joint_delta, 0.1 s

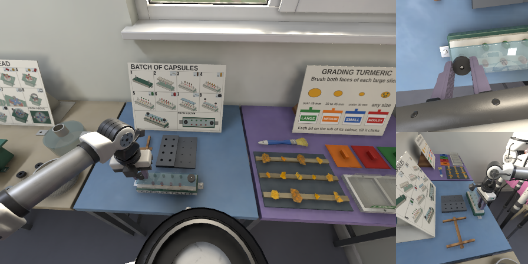R joints -108 98 94 136 87 82 145, 497 214 73, 0 0 -100, 12 -99 0, 25. Torso joints 617. Base. Camera 248 3 605, 65 3 -76, 5 -100 0

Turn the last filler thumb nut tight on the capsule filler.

R501501501501503501497515 B500500500
